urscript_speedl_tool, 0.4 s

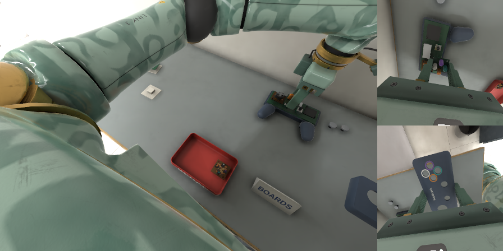R 343 290 3, -1 100 0, -61 -1 -79, 65. L 291 333 291, -1 100 0, -58 -1 -81, 36. Base. Head 42 58. Camera 396, 0 85 53, 100 0 0

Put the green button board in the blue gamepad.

speedl(in_tool([0.000, 0.000, 0.000, 0.00, 0.00, 0.00]), a=5) # right
rq_move(128) # right
speedl(in_tool([0.129, -0.059, 0.026, 0.01, 0.01, 0.02]), a=5) # left
rq_move(183) # left
set_base([0.000, 0.000, 0.000])
set_head([0.00, 0.00])
